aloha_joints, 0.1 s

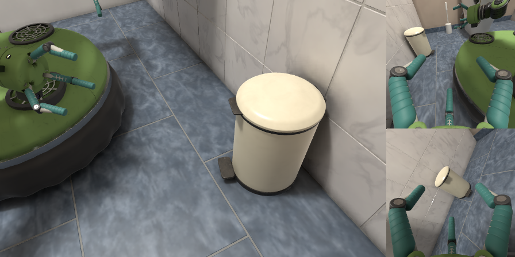R joints -45 30 -36 108 -90 -84 -38, 202 -323 318, 76 -63 -20, -65 -69 -32, 102. L joints -7 22 -6 85 98 -90 97, 300 99 319, -12 -97 -22, -93 3 36, 102. Torso joints 289. Camera 247 -774 609, 24 63 -74, 90 -43 -7
[-0.127, 0.387, -0.098, 1.476, 1.718, -1.573, 1.685, 1.00, -0.793, 0.520, -0.627, 1.886, -1.573, -1.457, -0.659, 1.00, 0.289]

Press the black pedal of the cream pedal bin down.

[-0.127, 0.387, -0.099, 1.476, 1.717, -1.573, 1.685, 1.00, -0.773, 0.554, -0.603, 1.908, -1.508, -1.405, -0.753, 0.61, 0.289]
